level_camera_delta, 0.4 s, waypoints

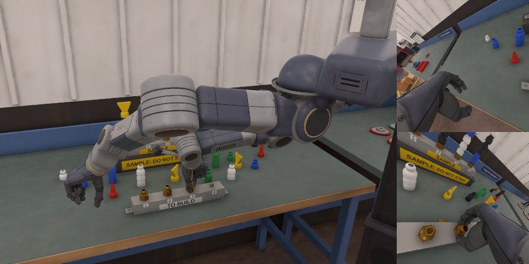R -13 648 1030, 0 100 2, 19 -2 98, 21, tips 13 27 124, 24 63 125, 6 63 125, -10 42 56, -22 42 51. L -288 563 810, 0 100 0, 93 0 -38, 38, tips 15 -20 124, 23 -74 125, 6 -73 125, -10 -40 66, -21 -39 60. Base. Camera 1555, 1 40 92, 100 -2 0

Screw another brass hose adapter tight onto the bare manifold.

R500499499500518500485t506521494i499492497m500492496r500500500l501500500 L500500501500499500501t501500500i501499500r500499500l500500500 B500499500
